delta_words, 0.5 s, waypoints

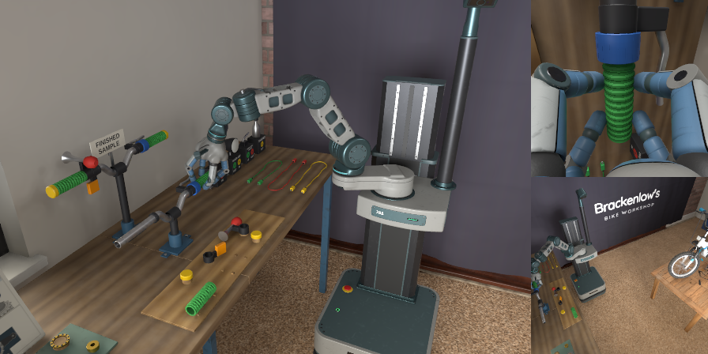R -218 613 1315, -32 94 13, -31 -23 92, 50, tips 0 -34 157, 33 0 157, 0 34 157, -35 0 157. Base. Camera 1570, -1 42 91, 100 2 0

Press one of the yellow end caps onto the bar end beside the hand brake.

R left 1 near 1 tipaway 0 open 16t500492500i510500500m500508500r492500500 B500500500
